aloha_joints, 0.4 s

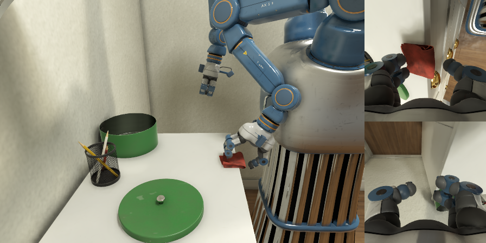R joints -13 51 -24 134 -28 -20 -66, 379 -150 135, 26 17 -95, -2 98 17, 30, tips 0 -27 108, 15 26 110, -16 26 110. L joints -34 103 -31 140 6 -77 37, 275 160 18, 53 0 -85, -85 0 -53, 61, tips 0 43 113, 15 -41 114, -15 -41 114. Torso joints 328. Camera 386 840 424, 9 -92 -39, -100 -8 -4
[-0.594, 1.806, -0.535, 2.435, 0.106, -1.338, 0.649, 0.54, 0.000, 0.043, 0.113, 0.015, -0.041, 0.114, -0.015, -0.041, 0.114, -0.225, 0.888, -0.426, 2.344, -0.486, -0.357, -1.143, 0.26, 0.000, -0.027, 0.108, 0.015, 0.026, 0.110, -0.016, 0.026, 0.110, 0.328]

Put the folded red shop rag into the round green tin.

[-0.578, 1.847, -0.526, 2.387, 0.158, -1.384, 0.639, 0.54, 0.000, 0.043, 0.113, 0.015, -0.042, 0.114, -0.015, -0.042, 0.114, -0.225, 0.888, -0.426, 2.344, -0.485, -0.358, -1.143, 0.26, 0.000, -0.026, 0.108, 0.015, 0.026, 0.110, -0.016, 0.025, 0.110, 0.328]
